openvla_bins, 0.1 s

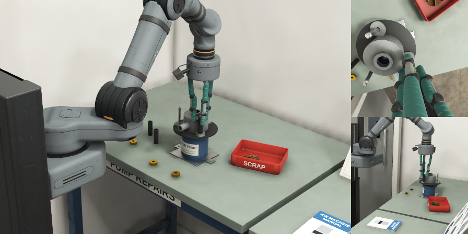R 79 2 1809, -2 91 41, 96 14 -25, 28. Base. Camera 912, 2 -91 -42

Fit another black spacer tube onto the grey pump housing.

128 126 127 128 128 128 55 128 128 128
